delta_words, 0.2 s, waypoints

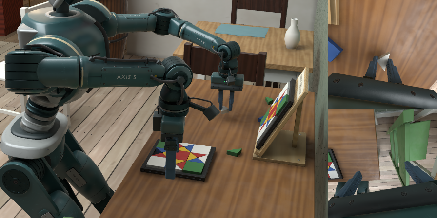R 33 598 1043, 0 100 0, -9 0 -100, 110. L 239 768 1730, 1 100 0, -97 1 22, 24. Base. Camera 818, 1 41 91, 100 -2 0

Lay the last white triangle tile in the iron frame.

R right 0 L left 30 up 15 near 37 cw 1 close 5 B500500500
